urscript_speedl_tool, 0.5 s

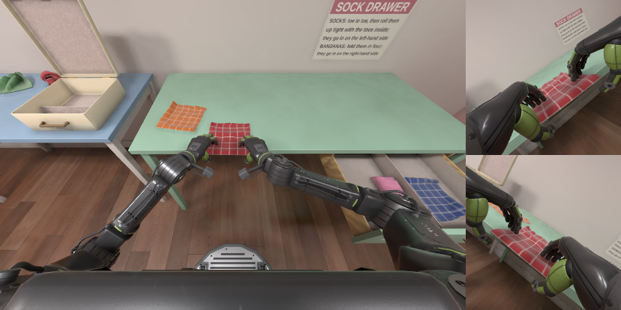R 45 501 404, -28 86 43, -22 -49 84, 53, tips 15 13 124, 21 81 125, 4 81 125, -13 81 121, -27 84 109. L -83 498 410, 28 86 43, -23 50 -84, 53, tips 15 -13 124, 21 -81 125, 4 -81 125, -12 -81 122, -27 -83 110. Base. Head 0 52. Camera 695, 0 79 62, 100 0 0

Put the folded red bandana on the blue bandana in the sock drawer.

speedl(in_tool([-0.002, 0.003, 0.023, -0.49, -0.09, -0.04]), a=5) # right
rq_move(129) # right
set_thumb([0.000, 0.011, 0.002]) # right
set_index([0.000, -0.006, 0.000]) # right
set_middle([0.000, -0.003, 0.000]) # right
set_ring([-0.001, -0.002, 0.000]) # right
set_little([0.002, -0.001, 0.000]) # right
speedl(in_tool([0.000, -0.002, 0.023, 0.51, -0.10, 0.06]), a=5) # left
rq_move(127) # left
set_thumb([0.002, -0.013, 0.000]) # left
set_index([0.000, 0.006, 0.000]) # left
set_middle([0.000, 0.002, 0.000]) # left
set_ring([0.000, 0.002, 0.000]) # left
set_little([0.000, 0.002, 0.000]) # left
set_base([0.000, 0.000, 0.000])
set_head([0.00, 0.00])
